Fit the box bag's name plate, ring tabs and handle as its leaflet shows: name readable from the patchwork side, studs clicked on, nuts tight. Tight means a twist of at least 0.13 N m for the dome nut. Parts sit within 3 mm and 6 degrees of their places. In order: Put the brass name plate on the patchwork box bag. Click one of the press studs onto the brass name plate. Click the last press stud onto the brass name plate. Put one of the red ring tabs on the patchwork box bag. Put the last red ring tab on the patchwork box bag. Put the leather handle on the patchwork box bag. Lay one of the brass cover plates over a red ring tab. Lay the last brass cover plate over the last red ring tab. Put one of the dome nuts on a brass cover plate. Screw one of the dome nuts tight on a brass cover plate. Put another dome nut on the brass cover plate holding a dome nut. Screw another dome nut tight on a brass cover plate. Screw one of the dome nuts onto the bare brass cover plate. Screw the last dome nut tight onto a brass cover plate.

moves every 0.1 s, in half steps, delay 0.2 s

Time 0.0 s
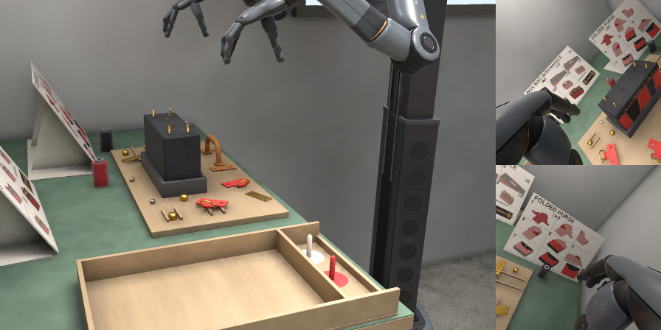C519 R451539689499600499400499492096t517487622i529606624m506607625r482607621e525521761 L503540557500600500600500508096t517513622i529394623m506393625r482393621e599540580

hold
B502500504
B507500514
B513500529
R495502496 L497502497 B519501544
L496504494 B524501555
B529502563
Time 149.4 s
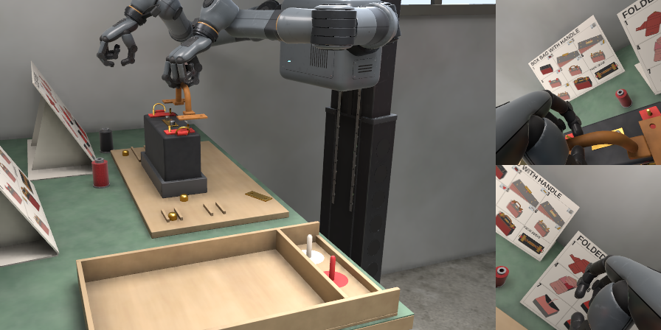C519 R408558636499600500407500463009t517529607i525564609m506544575r487540567e454547726 L458567594501600501575499566002t517468607i525444609m506455563r486457556e544524548

L482514496e490498508
L493508497500500500500e497494501
hold
hold
hold
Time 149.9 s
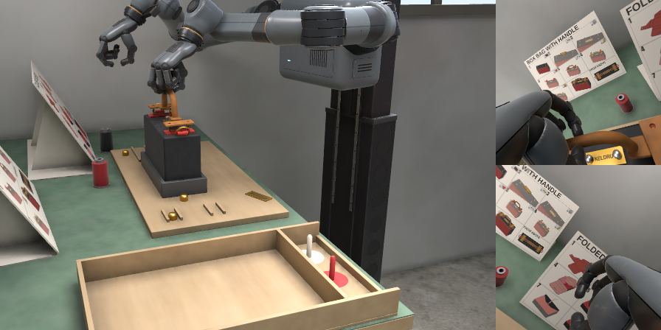C519 R408558636500600500407500463009t517529607i525564609m506544575r487540567e454546726 L450570592502600503573497568002t517468607i525444609m506455563r486457556e540524550

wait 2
L500500500
L500504500
L500508500
L500510500
L500510500
L500510500
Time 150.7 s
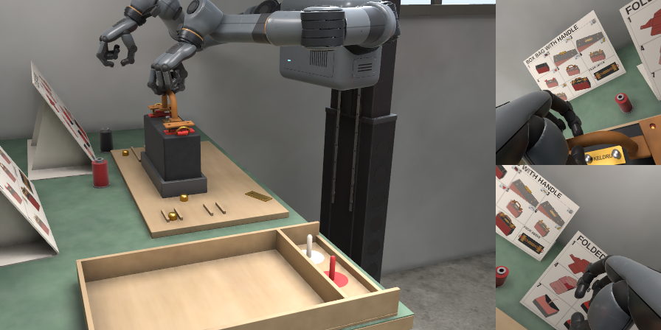C519 R407558636500600500407500463009t517529607i525564609m506544575r487540567e454547726 L450571592501600503573497568002t517468607i525444609m506455563r486457556e540525550

L500508500
L500508500
L502508501
L502510501
L500508500
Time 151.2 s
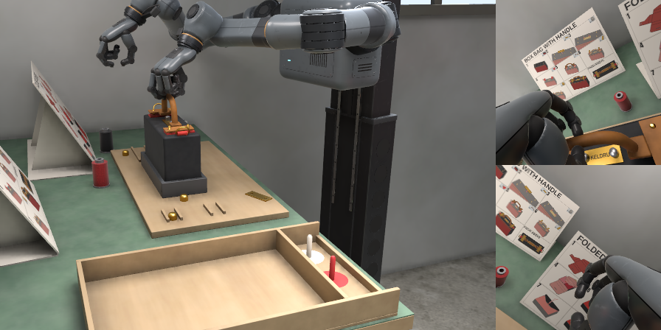C519 R407558636500600500407500463009t517529607i525564609m506544575r487540567e454546726 L450574592502600503573497568002t517468607i525444609m506455563r486457556e540526550

L500506500
L500500500t503492497
hold
hold
hold
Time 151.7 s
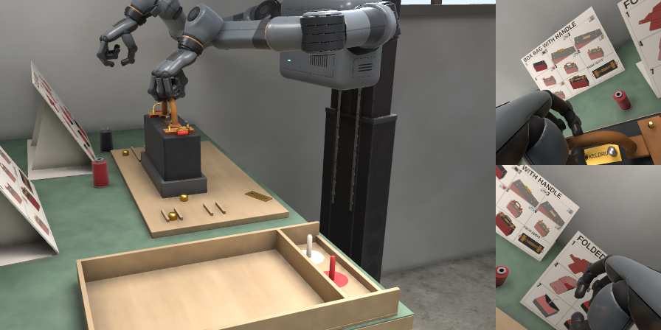C519 R408558636500600500407500463009t517529607i525564609m506544575r487540567e454546726 L450575592501600503573497568002t517468607i525444609m506455563r486457556e540527550

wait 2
R500500500500478500500 Lt502495498i500505497
R500502500500454500500 L501496503t500499500i500501500
R499502502500446500500 L499480522498500499500t500501500i500499500
R499500502500444500500 L498464548t500501500i500499500
R499500502498442499500 L498468582497500501500t500502499i500498499
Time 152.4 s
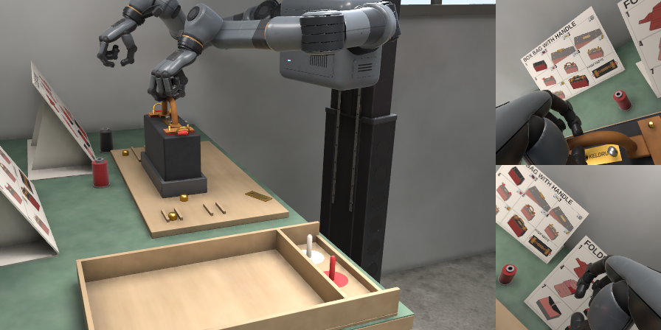C519 R408558636499600500415500448009t517529607i525564609m506544575r487540567e455546729 L450575592502600503573497568003t517469608i525444609m506455563r486457556e540527550

R499500502498442499500 L498484607496498500500t500505500i501492500m500501503r500501503
R499502502500442500500 L497498617t500510500i501487500m500500506r500501505e436492568
R500502500500446500500e500494500 L497512617496500500500t500510501i501487500m500499507r500501505e439494576
R501502498500468500500e494506489 L498532611494500499500t501506501i501491500m500500506r500501506e444506580
R500500500501490498500 L498552602496500500500t501502500m500500505r500501505e451514579
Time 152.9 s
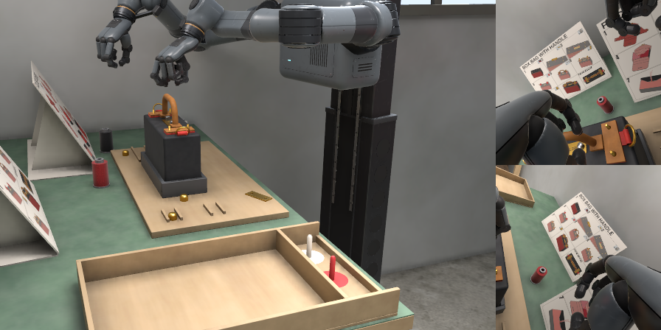C519 R407559636500600500455500411009t517529607i525564609m506544575r487540567e456546731 L450569615501600500573499569011t517474607i526436609m506456566r487458559e527524563

L499574585496500500500m500501504r500501504e462504573
R500498500500500500500 L499592570496500500500m500500503e469510569
L500602559496500500500r500500501
L500604553497500503500m500500501r500500501
L500602548497500503500
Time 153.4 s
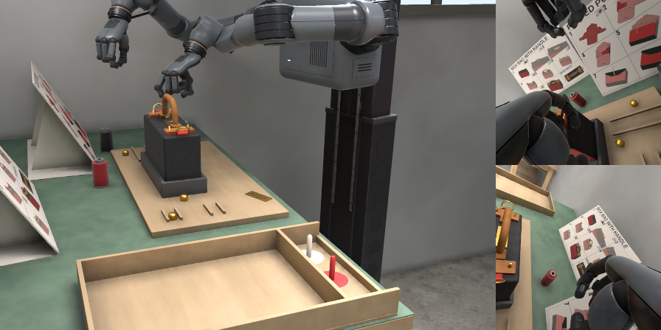C519 R407559636500600500469500405009t517529607i525564609m506544575r487540567e455547730 L449586641502600494572502569022t517480608i526427609m506456574r487460566e514526584

L500598544497500501500
L500586533
L500568520
L501540507
hold
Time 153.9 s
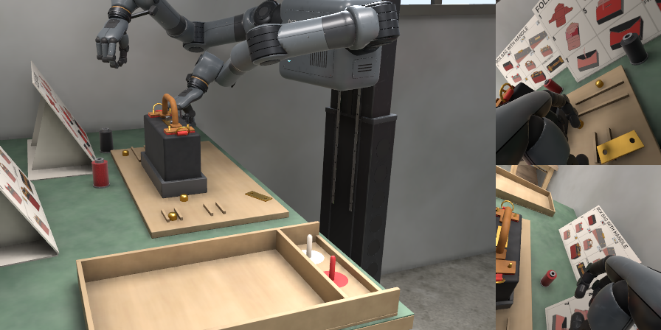C519 R407559636500600500469500405009t517529607i525564609m506544575r487540567e455547730 L448613653502600491572505569022t518480608i526427609m506456575r487460567e512540600

hold
hold
L500500500502500501500
L496504498509498500500
L494506493518496499500
